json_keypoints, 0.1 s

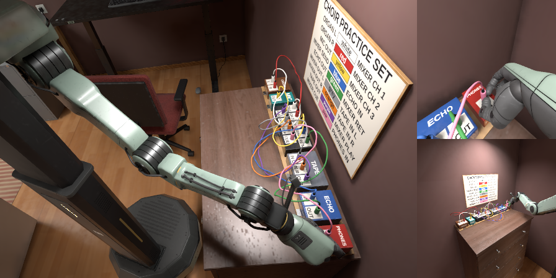R -15 -841 65, 47 -34 -82, -60 -80 -1, 0, tips 23 43 128, 26 69 129, 8 54 76, -14 52 67. Base. Camera -319 -712 797, 57 32 -76, 36 -92 -12
{"arm": {"points": [-70.8, -800.7, 163.6, -8.8, -833.2, 65.5, -20.8, -849.2, 65.3], "thumb": [22.8, 42.9, 127.6], "index": [25.8, 69.0, 129.4], "middle": [8.2, 54.4, 75.5], "ring": [-14.2, 51.6, 67.3]}, "base": [0.0, 0.0, 0.000]}

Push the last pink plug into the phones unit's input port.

{"arm": {"points": [-66.2, -803.3, 152.1, -4.6, -834.2, 53.4, -16.5, -850.2, 53.0], "thumb": [25.3, 61.9, 116.9], "index": [27.9, 51.3, 119.1], "middle": [8.2, 53.6, 74.9], "ring": [-14.3, 51.6, 67.4]}, "base": [0.0, 0.0, 0.001]}
